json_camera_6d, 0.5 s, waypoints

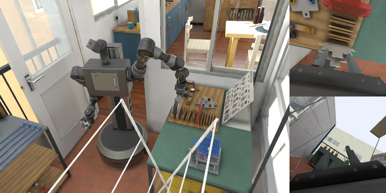R -500 234 1675, 3 4 -100, -66 -75 -6, 50. L 265 16 1494, 6 80 59, -38 57 -73, 58. Base. Camera 1862, -6 -80 -59
{"right": {"position": [-0.500, 0.234, 1.675], "rotation": [0.754, -0.657, -0.005, -0.656, -0.752, -0.055], "gripper": 0.050}, "left": {"position": [0.265, 0.016, 1.494], "rotation": [0.924, 0.177, -0.338, -0.376, 0.570, -0.731], "gripper": 0.058}, "base": [0.000, 0.000, 0.000]}

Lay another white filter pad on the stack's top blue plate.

{"right": {"position": [-0.500, 0.234, 1.675], "rotation": [0.754, -0.657, -0.005, -0.656, -0.752, -0.055], "gripper": 0.050}, "left": {"position": [0.266, 0.033, 1.506], "rotation": [0.924, 0.177, -0.338, -0.376, 0.570, -0.731], "gripper": 0.058}, "base": [0.000, 0.000, 0.000]}
